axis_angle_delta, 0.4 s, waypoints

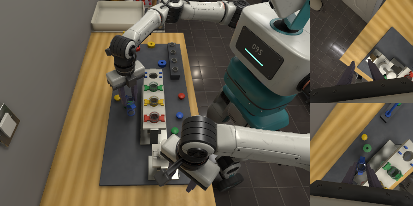R 594 -106 139, 0 0 -100, -97 -23 0, 37. L 548 268 195, 0 0 -100, 47 -88 0, 50. Base. Camera 691 401 777, -23 -57 -79, -93 36 2

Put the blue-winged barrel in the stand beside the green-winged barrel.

right position: -5.9 -4.2 12.5; rotation: 0.01 0.01 1.00 23.2; gripper: 3.2
left position: 0.0 0.0 0.0
